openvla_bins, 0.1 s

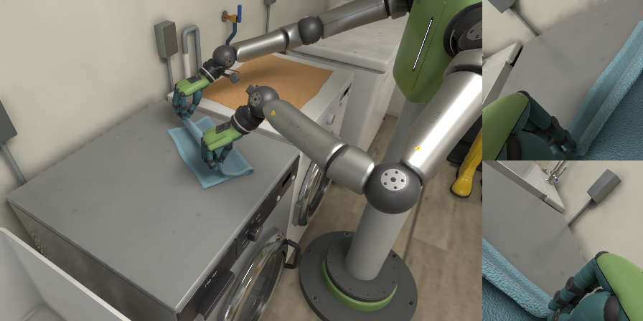R -183 -146 1069, -29 82 50, -78 10 -62, 0, tips 16 35 125, 22 50 126, 5 49 125, -13 47 122, -28 49 110. L -67 0 897, -7 76 64, 100 3 7, 0, tips 15 -36 125, 21 -51 126, 3 -49 125, -13 -47 122, -28 -49 109. Camera 634, 1 -76 -65

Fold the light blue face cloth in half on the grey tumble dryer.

126 134 131 127 128 129 0 128 128 128 128 128 128 128 128 128 128 128 128 128 128 128 126 134 131 128 128 128 1 128 128 128 128 128 128 128 128 128 128 128 128 128 128 128
